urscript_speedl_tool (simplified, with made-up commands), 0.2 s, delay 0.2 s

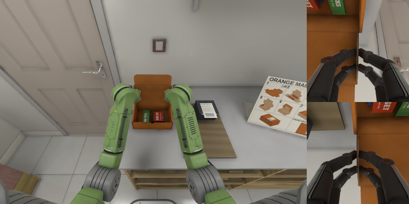R 104 533 526, 1 71 71, -100 0 1, 0, tips 19 -6 145, 18 6 146, -18 6 146, -18 -6 146. L -112 534 528, 0 71 71, -100 0 1, 0, tips 19 5 145, 18 -7 145, -18 -7 146, -18 5 146. Base. Head 0 48. Camera 1569, 0 75 67, 100 0 0

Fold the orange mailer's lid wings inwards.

right: speedl(in_tool([0.062, -0.006, -0.013, -0.03, -0.56, 0.06]), a=5)
right: rq_move(255)
right: set_thumb([0.000, 0.000, 0.000])
right: set_index([0.000, 0.000, 0.000])
right: set_middle([0.000, 0.000, 0.000])
right: set_ring([0.000, 0.000, 0.000])
left: speedl(in_tool([0.061, 0.006, -0.014, 0.04, -0.55, -0.07]), a=5)
left: rq_move(255)
left: set_thumb([0.000, 0.000, 0.000])
left: set_index([0.000, 0.000, 0.000])
left: set_middle([0.000, 0.000, 0.000])
left: set_ring([0.000, 0.000, 0.000])
set_base([0.000, 0.000, 0.00])
set_head([0.00, 0.00])
